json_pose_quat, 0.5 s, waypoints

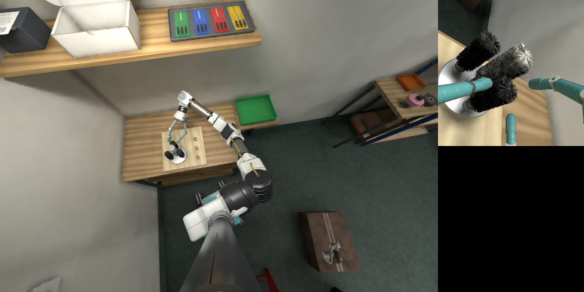R 548 70 953, -55 69 -46, 58 72 39, 57, tips 0 -37 200, 30 17 199, -30 17 199. Base. Camera 53 -31 1866, 32 -16 -93, -46 -89 0
{"arm": {"position": [0.548, 0.070, 0.953], "rotation": [0.404, -0.189, -0.835, -0.324], "gripper": 0.057, "thumb": [0.000, -0.037, 0.200], "index": [0.030, 0.017, 0.199], "middle": [-0.030, 0.017, 0.199]}, "base": [0.000, 0.000, 0.000]}

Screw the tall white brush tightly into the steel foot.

{"arm": {"position": [0.527, 0.074, 1.019], "rotation": [0.156, 0.172, -0.927, -0.296], "thumb": [0.000, -0.035, 0.200], "index": [0.031, 0.018, 0.200], "middle": [-0.031, 0.017, 0.200]}}
